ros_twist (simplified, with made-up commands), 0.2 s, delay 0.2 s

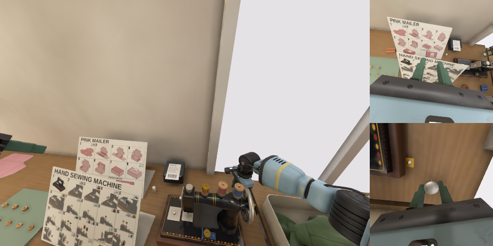R 553 -267 845, 1 11 -99, 97 23 4, 34. L 374 413 1255, 67 -15 -73, -23 -97 0, 30. Base. Camera 116 2 1464, 89 2 -45, 2 -100 0

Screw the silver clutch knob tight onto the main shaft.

right_twist: {linear: {x: -0.128, y: -0.038, z: 0.144}, angular: {x: 0.86, y: -0.01, z: -0.20}}
right_gripper: {position: 0.024}
left_twist: {linear: {x: 0.000, y: 0.000, z: 0.000}, angular: {x: 0.00, y: 0.00, z: 0.00}}
left_gripper: {position: 0.030}
cmd_vel: {linear: {x: 0.000, y: 0.000}, angular: {z: 0.00}}
